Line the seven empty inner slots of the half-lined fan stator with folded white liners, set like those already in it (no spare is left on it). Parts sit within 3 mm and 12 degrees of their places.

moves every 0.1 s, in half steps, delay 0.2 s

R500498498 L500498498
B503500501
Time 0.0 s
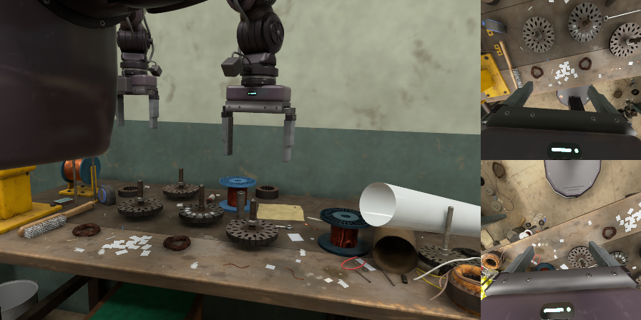C509 R507521391500600500412500547110e547436331 L431512452500600500588500453110e366426418

B511499503
B521499506
B530498509
B537498511
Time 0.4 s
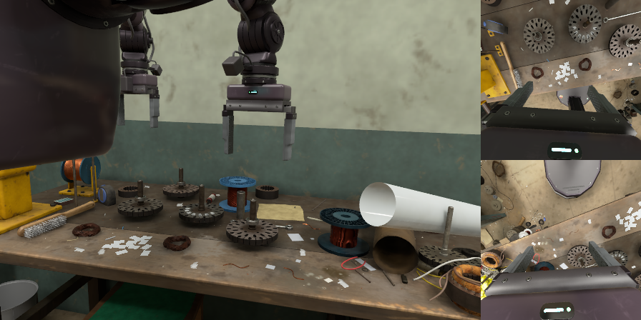C509 R508520395500600500411500546110e549436337 L431512455500600500589500454110e367426422

B541497512
B542498512
B540498511
L495496492 B535498510
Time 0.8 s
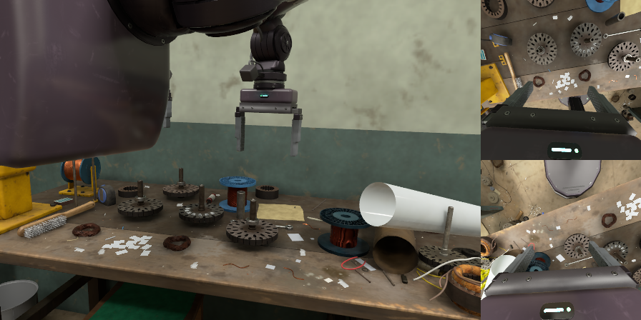C509 R515521414500600500410500543110e558436356 L436513472500600500590500457110e373426435

B528498508
B519499506
B509500503
hold
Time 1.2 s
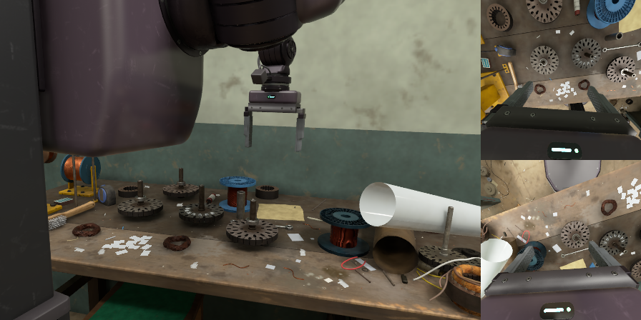C509 R519521428500600500409500541110e563436370 L439513483500600500591500459110e376426444

hold
hold
hold
hold
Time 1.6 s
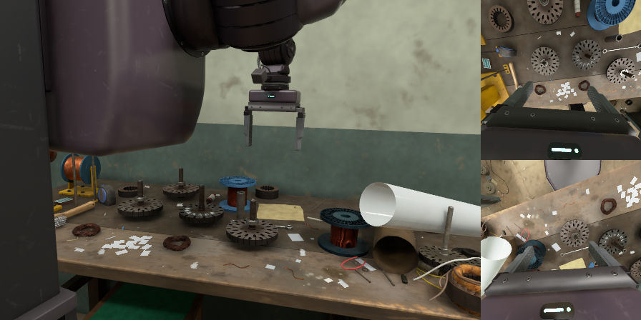C509 R518520427500600500409500541110e563436370 L438512482500600500591500459110e375426444

hold
hold
R498498494
hold
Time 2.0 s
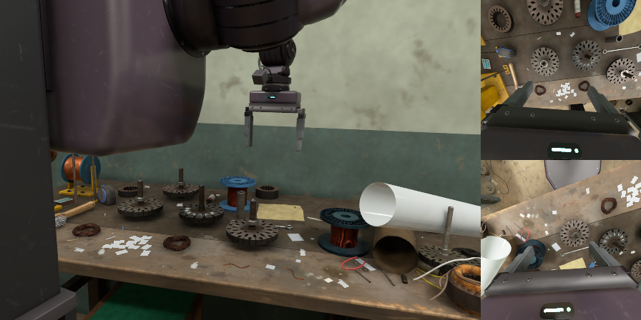C509 R519521428500600500409500541110e563436371 L439513483500600500591500459110e376426445

R500498498500500500460
R496504496500490500460e494494504
R488510493500474500460e488482505
R477518489500450500500e489484509
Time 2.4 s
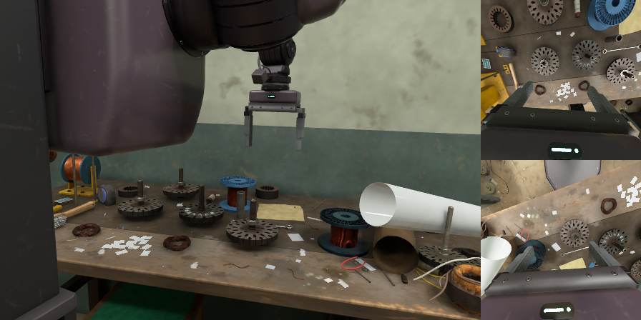C509 R518521427500600500407500538110e563436371 L439512483500600500591500459110e376426444

R467526484500430500500e489494517
R461532481500416500460e487500523
R459534481500408500460e488500525
R457538479500404500460e484502529
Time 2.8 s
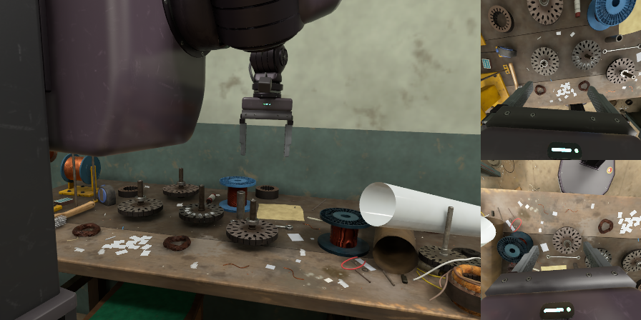C509 R512527425500600500401500489075e560434374 L438512483500600500591500459110e376426444

R457540479500402502460e486510531
R457540479500404502460e482514535
R457544479500404500465
R457546481502404500500
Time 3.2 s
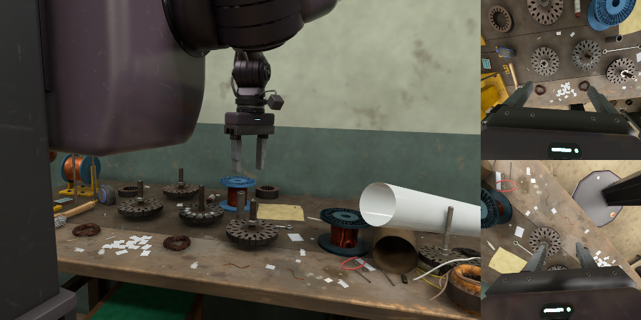C509 R502535420500600499433499425045e557435380 L438512483500600500591500459110e376426444

R457550479502402502500
R459554479500402500500e465512544
R459556479500404500500e455512549
R457558481500404500500e455518549
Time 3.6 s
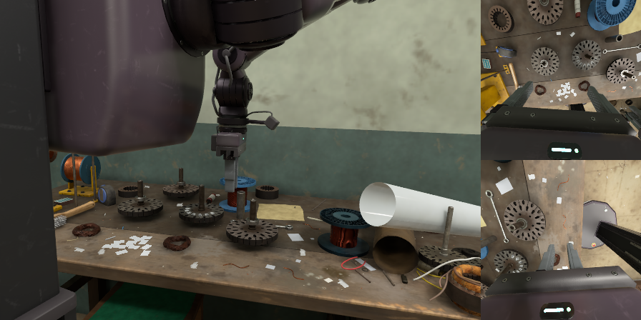C509 R493547416500600500502500400024e550438390 L438512483500600500591500459110e376426444

R457562481500404502500e449526549
R459564479500404502500e449528545
R459564479502404500500e443530546
R459564479502406500500e437532544
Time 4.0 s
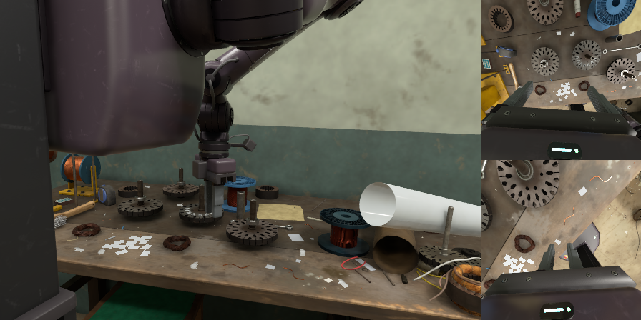C509 R483561412500600499568499427024e538443401 L438513483500600500591500459110e376426444

R461564483500412502500e438532538
R473558488500438502500e466542524
R488548493502470500500e493554514
R498530494502490500500e506540506
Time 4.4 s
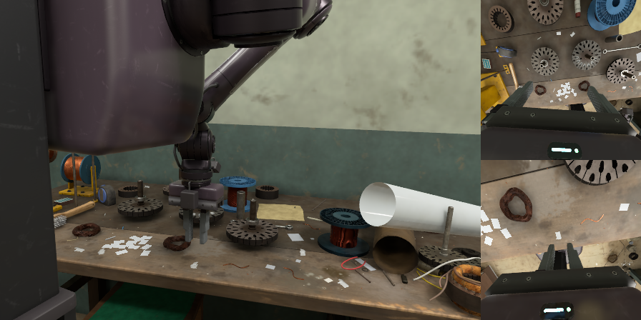C509 R475575409500600499598500480024e526451409 L438513483500600500591500459110e376426444

hold
hold
R500498498500500500500
hold
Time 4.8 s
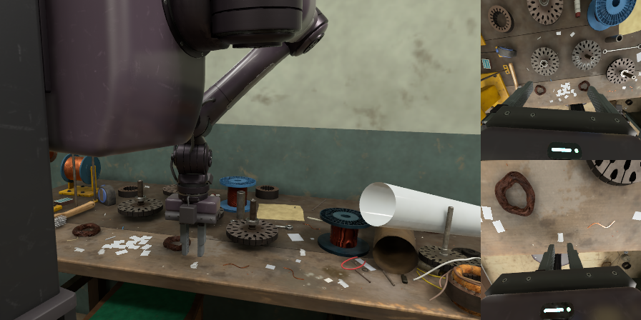C509 R475579408500600500599500484024e527456410 L439512483500600500591500459110e376426444

hold
R502506506e514516497
R503518516e522532497
R506528524500502500500e520546497
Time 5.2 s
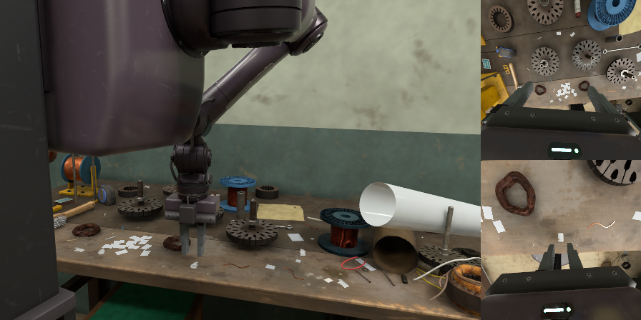C509 R475580409500600500599500484024e527457409 L438513483500600500591500459110e376426444

R506534526e518552497
R503532516e514548495
R502524504e512534495
R502512498
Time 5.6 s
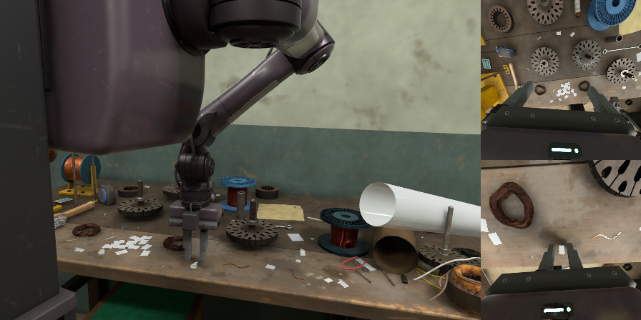C509 R476586414500600499599500484024e531468409 L438513483500600500591500459110e376426445

hold
hold
hold
R500502498500500500487
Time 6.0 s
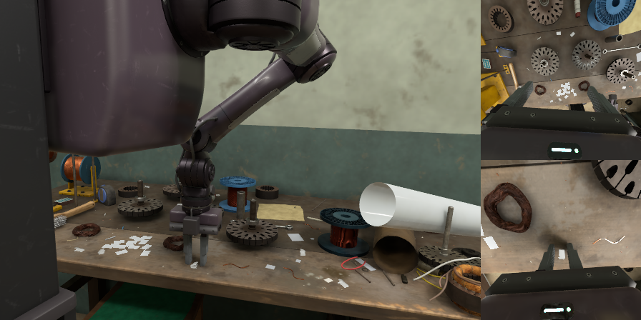C509 R476588414500600500599500484024e531470408 L438512483500600500591500459110e376426444

hold
hold
hold
hold
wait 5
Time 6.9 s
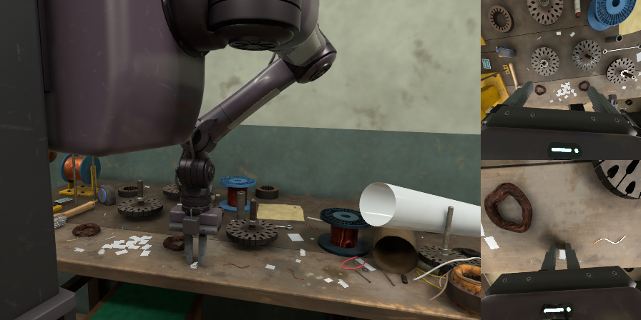C509 R476588414500600500599500484012e531470408 L438512483500600500591500459110e376426444

R502498496
R502484496
R502470498
R500464498
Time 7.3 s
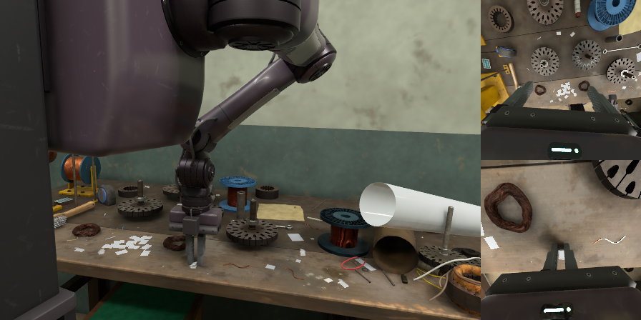C509 R476588414500600500599500484012e532469408 L438513483500600500591500459110e376426444

R500468498
R502482498
hold
hold
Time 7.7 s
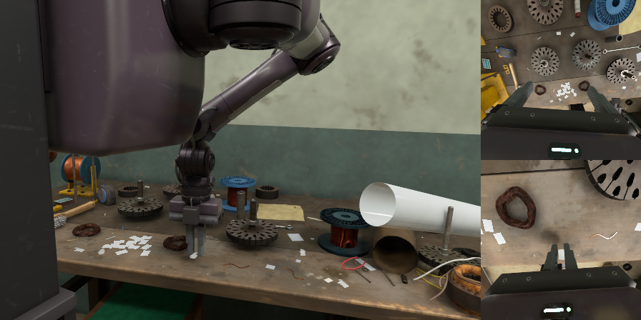C509 R476581414500600500599500484012e533465408 L438512483500600500591500459110e376426444

hold
hold
hold
R500498494
hold
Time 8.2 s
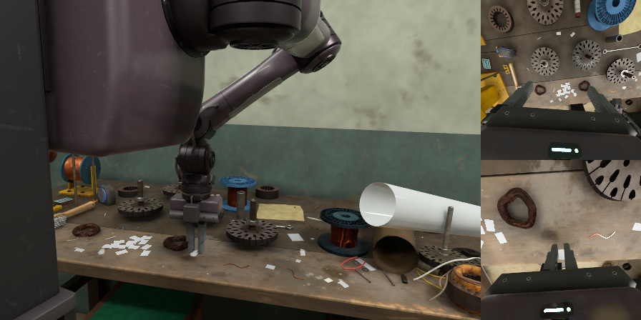C509 R476581414500600500599500484012e533465408 L438512483500600500591500459110e376426444

hold
R506486506500510504500 L516506493498508494460
R515472519497520510500 L535514488495516488460
R531460540491540521500 L559524480493526480460
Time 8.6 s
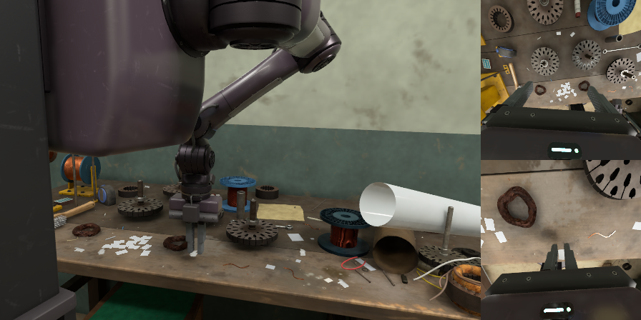C509 R476579415499600500598501481012e535464407 L439513483502600499590498457110e376427445

R544452561486560527500 L580532473492534470500e504542526
R553446577478572531500 L594538470492540464460e502552530
R553442583472578534500 L598542470493544460460e508552528
R553440583466578532500 L600544469497544458460e514550525
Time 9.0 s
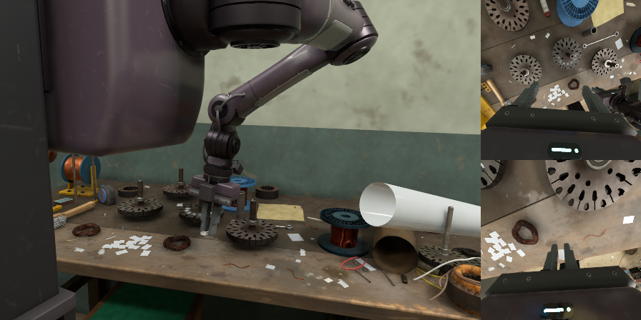C509 R485569427479598493581513442012e551462396 L456520478520597490575478438073e376435449

R555440583460576531500 L602542467499544456462e516550525
R555440583454572529500 L602542467503542454500e522552525
R553442583450568527500 L600542467505540454500e528558524
R547448575449560523500 L592540470507534455500e531560522
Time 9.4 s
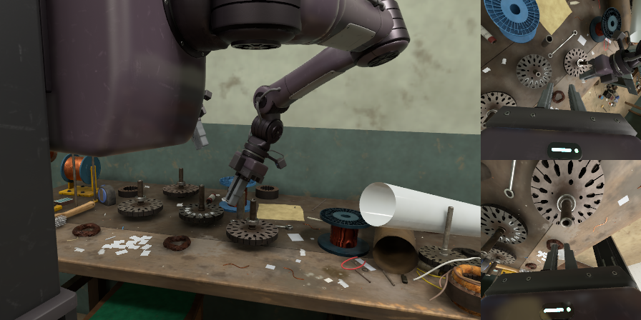C509 R497556446451586486532503405012e557464391 L478530472545587479540459418021e380445455

R540454568451552521500 L583536475507528459500e535554518
R519474545465536514500e435508550 L561530478506518474500
R497494520480520507500 L537526482503508488500
R492500503492508503500 L517512489502502494500
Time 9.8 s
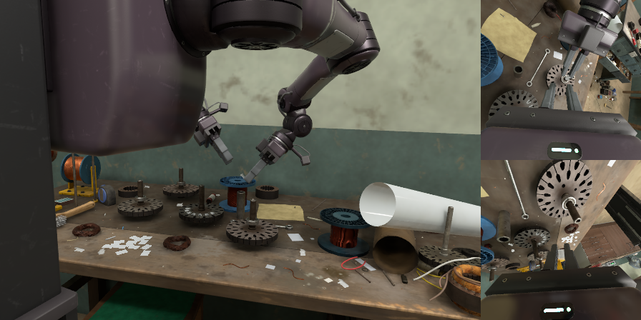C509 R505548461432571481496471404012e545466401 L496538467561573471510456411021e387456459

L506504494
hold
hold
L508506495
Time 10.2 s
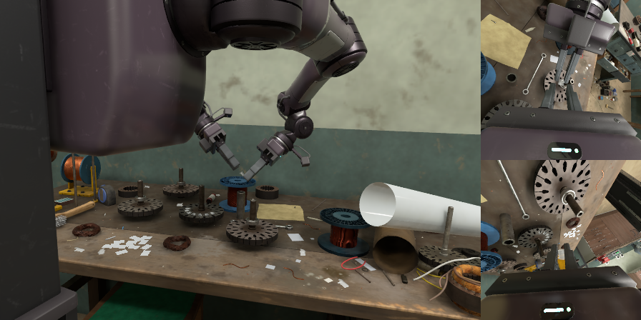C509 R504548462431569481493467406012e544467402 L498540465563572471508456410021e388458459

R500500496 L513512491502500500500
L517516489
L515516489
L512510493
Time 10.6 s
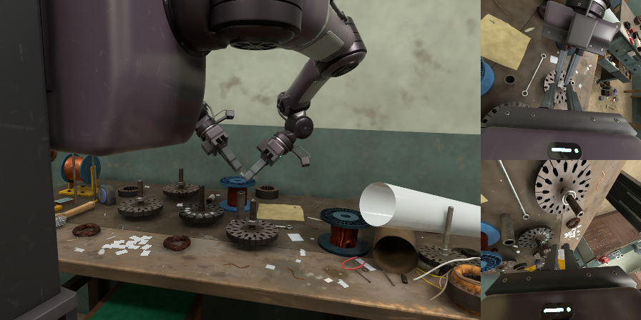C509 R505548462431570481493467406012e543467402 L501543464563572471508457410021e391459459

L506506496500500500488
hold
hold
hold
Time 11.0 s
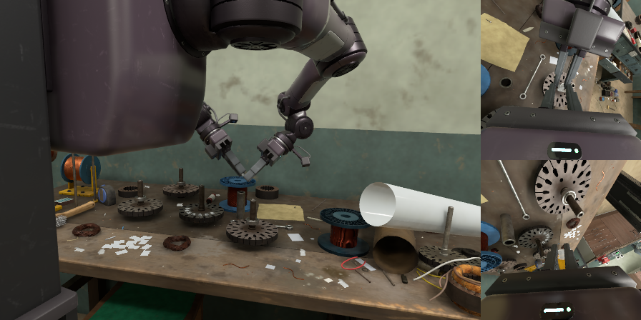C509 R505548462431570481493467406012e544467402 L503545464563572471508457410019e392460460

R498498496500500500512
hold
L498498498500500502497
hold
hold
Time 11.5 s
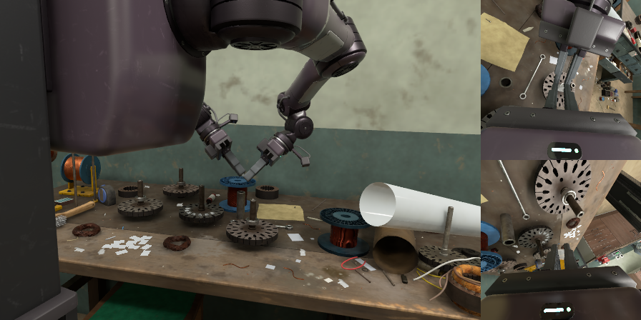C509 R505548462431570481494467406024e543467402 L502545464563572471508457410012e392460460

hold
R502496496 L498498498
R512488497500502500500 L486488503500498502500
R526482492498504496500 L475484512499492508500
R542496467495510486500 L469506518492474529500
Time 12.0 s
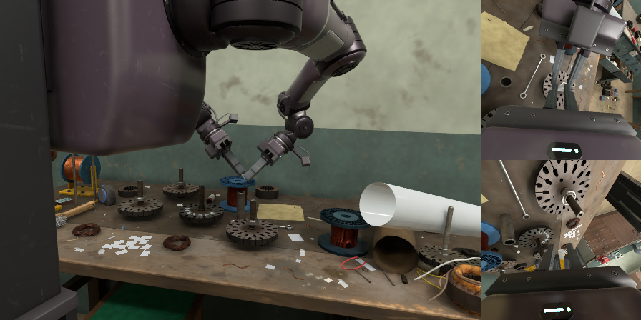C509 R506547462431570481493467406024e544467402 L501544464562573471509457410012e392459460

R554516436490516477500 L466536524485454551500
R563530418490522469500 L468554526484438561500e568490502
R566538410490524465500 L468562526490430563500e584496499
R564538408490526465500 L466564528498426560500
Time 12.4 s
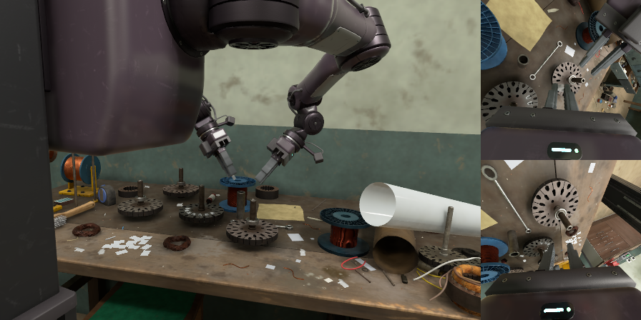C509 R517550452441579484477465409024e557465390 L494550470543588480550458424012e398456460

R560538410492528466500e551498421 L464562528504424556500e590536492
R558538410494528466500 L464562526507430548500e578556493
R558538410496528466500 L467560520510444537500e569558487
R558538410498530466500 L471552512508468524500e543546487
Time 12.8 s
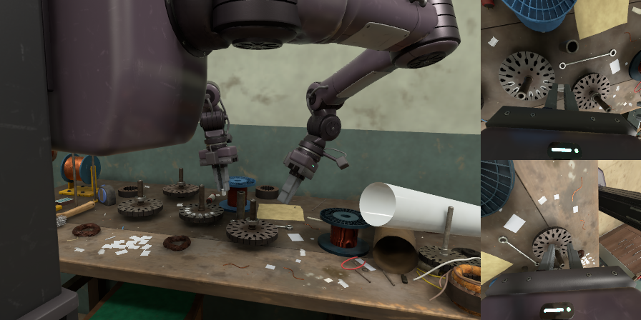C509 R531559432461591490449469419024e570465371 L487564476510599496593489465012e415463459

R558538410498530468500 L478540503505488508500
R556536408500530470500 L486522501
R554536410502530470500 L494508500500500500500
R553538416504528472500 L498500500
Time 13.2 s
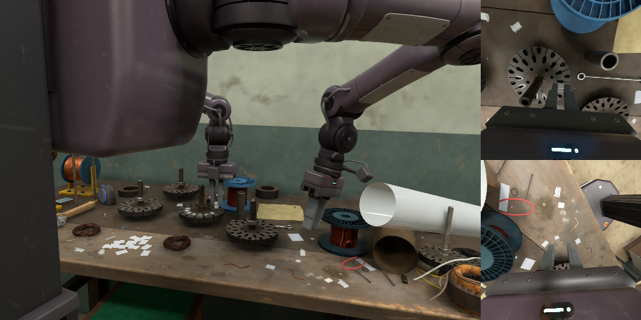C509 R545567412482598496426484434024e576467351 L482573478500600500598500480012e419470458

R547538429504524476500
R529538454501514484500
R509534481501506492500e498506506
R500522496
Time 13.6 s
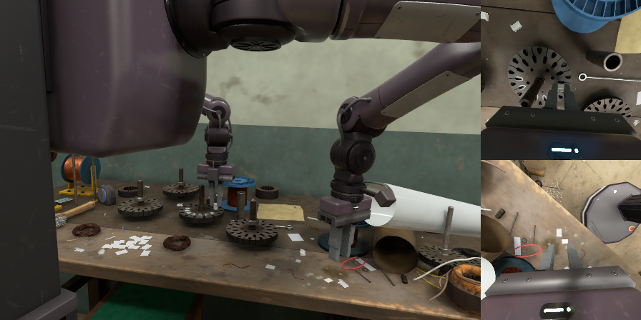C509 R555576397499600500415499448024e577470337 L483573478499600500598501480012e419470457

R498506500500500500500
R498498498
hold
hold
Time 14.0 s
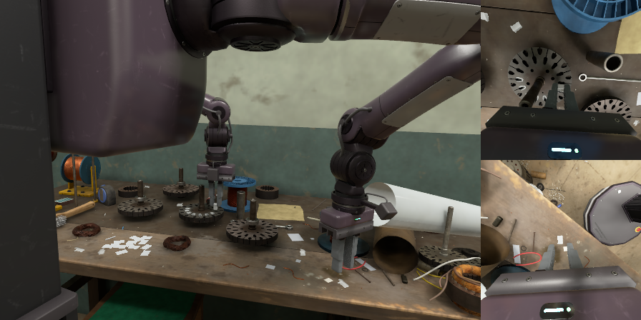C509 R555579397500600500414500449024e577470338 L482574478500600500598500480012e419470457

hold
R496498500 L496498498
R494496502 L496496498
L496496498
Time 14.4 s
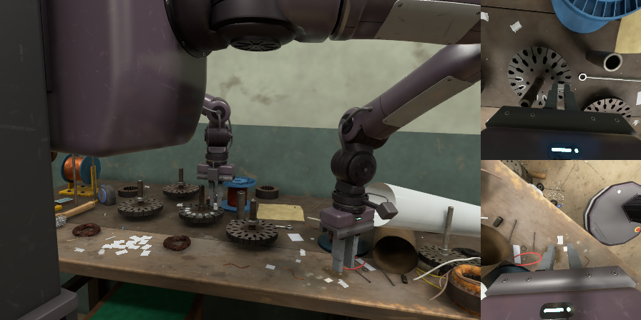C509 R555579397500600500414500449024e577470338 L482573478500600500598500479012e419470457

hold
hold
R503510492500502500500 L498506502500500498500
R507522486500504498500 L496512506
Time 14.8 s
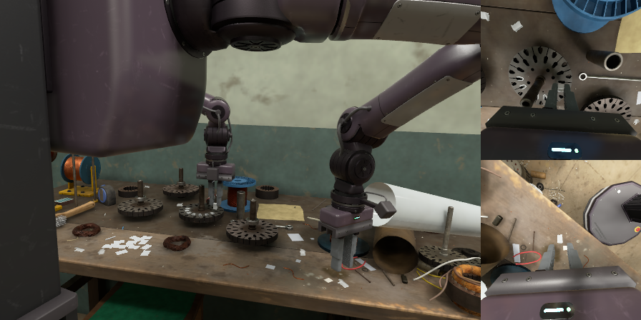C509 R555579397500600500414500449024e577470338 L482573478500600500598500479012e419470458

R511530483500506498500 L496512506
R509532485500506500500 L498508502
R507530488 L498504500
R502522494 L498502498
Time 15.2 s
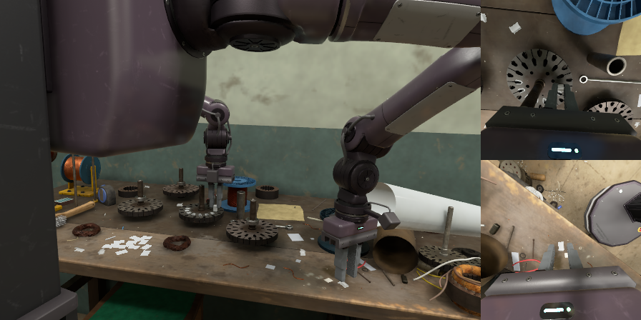C509 R557585394500600500412500452024e577472337 L482576479500600500598500480012e419471457

R498510498
L496500498
hold
hold
L498506498500498500500
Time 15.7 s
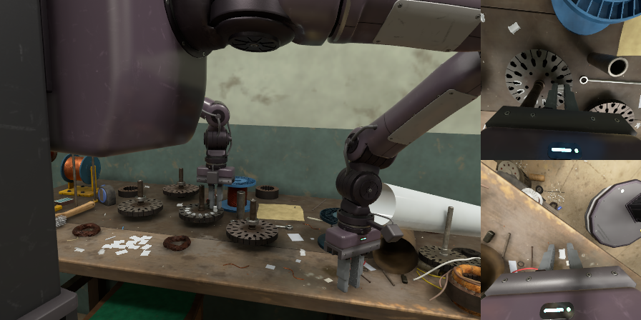C509 R558588394500600500412500452024e577472338 L482576479500600500598500479012e420472457

L498512498
L498512498
L498506500
hold
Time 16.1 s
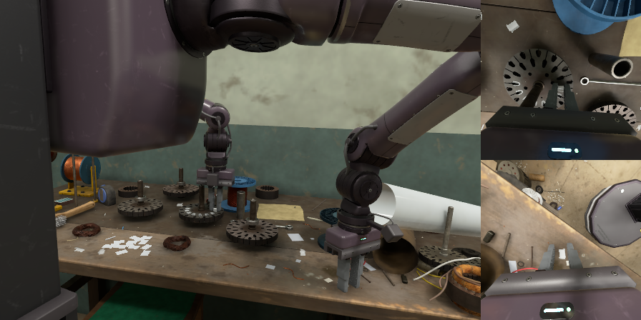C509 R558588394500600500412500452024e577472338 L482578479500600500598500480012e420473457

hold
R496500498500500500487 L498498498500500498506
hold
L496498498500500500500
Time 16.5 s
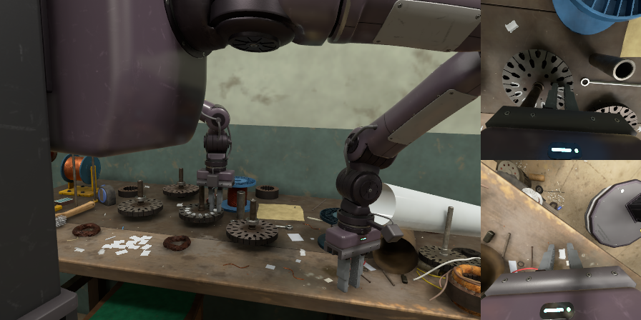C509 R558588394500600500412500452024e577472338 L482579479501600500598499480012e420473457

hold
hold
hold
R498498498 L498500500500500500492
R498486500
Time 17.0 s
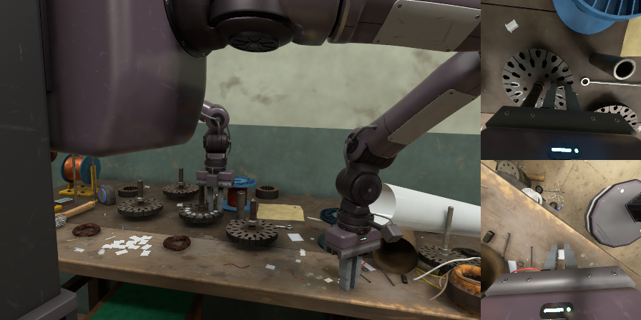C509 R557588394500600500412500452012e577472338 L482579479501600500598499480018e420473457

R498472500
R498464498
R498466498
R498478500
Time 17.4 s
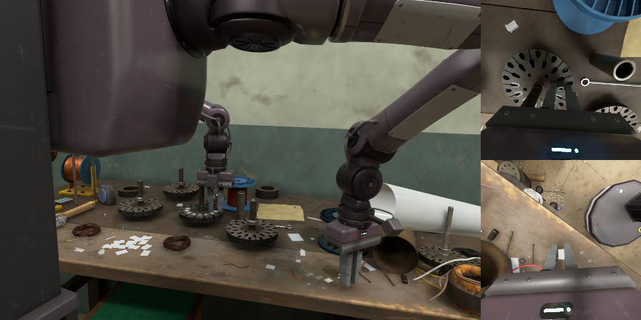C509 R558583394500600500412500452012e577471335 L482579479500600500598499480012e420473457

L498498498
hold
hold
hold
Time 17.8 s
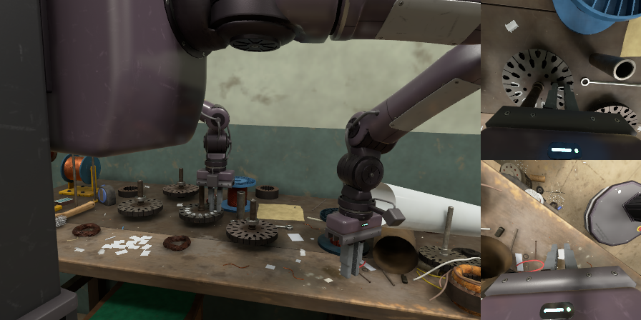C509 R558581394500600500412500452012e577470335 L482579479500600500598500480012e420473457

hold
hold
L498498498500500500506
hold
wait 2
